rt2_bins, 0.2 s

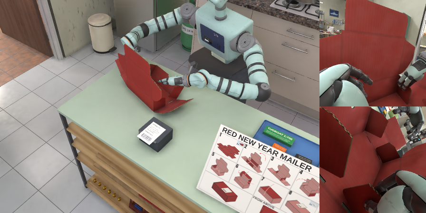R 626 -116 55, 28 -2 -96, 10 100 1, 0, tips 15 39 100, 17 49 105, 3 48 104. L 559 83 138, -10 -82 -57, -97 20 -12, 48, tips 13 2 104, 13 -81 105, 5 -36 63. Base. Camera 1315 942 1102, -45 -54 -71, -77 63 1

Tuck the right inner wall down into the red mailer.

0 128 128 128 128 128 128 255 128 128 128 128 128 128 128 128 128 119 141 125 92 148 150 103 128 128 128 128 128 128 128 128 128 128 128 128
